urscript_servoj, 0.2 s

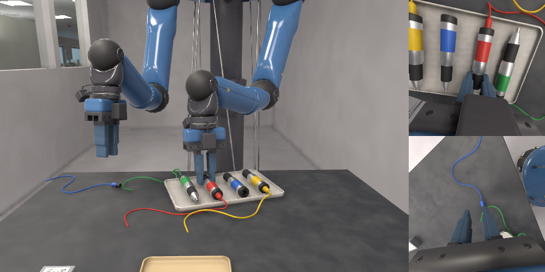R joints 5 17 104 0 -113 -81, 544 -260 952, 14 -2 -99, -96 26 -14, 24. L joints -32 21 84 -6 -101 53, 520 -27 881, 13 5 -99, 38 -93 0, 19. Torso joints 712. Camera 1214 42 1158, -97 -10 -24, -10 99 -1
servoj([0.0942, 0.3027, 1.8130, -0.0034, -1.9727, -1.4071]) # right
rq_move(190) # right
servoj([-0.5538, 0.3745, 1.4697, -0.1124, -1.7581, 0.9169]) # left
rq_move(204) # left
set_torso([0.712])

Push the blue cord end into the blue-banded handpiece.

servoj([0.0918, 0.3030, 1.8151, -0.0036, -1.9749, -1.4050]) # right
rq_move(147) # left
